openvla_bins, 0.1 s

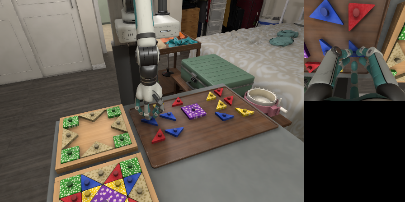R -6 51 770, 3 81 58, -85 -28 44, 26, tips 0 -21 147, 20 -6 147, 12 17 147, -12 17 146, -20 -6 147. Base. Camera 537, -4 -82 -58

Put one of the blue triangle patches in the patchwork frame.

128 131 130 127 129 127 38 128 130 128 126 129 128 127 127 128 129 127 128 131 128 128 128 128 128
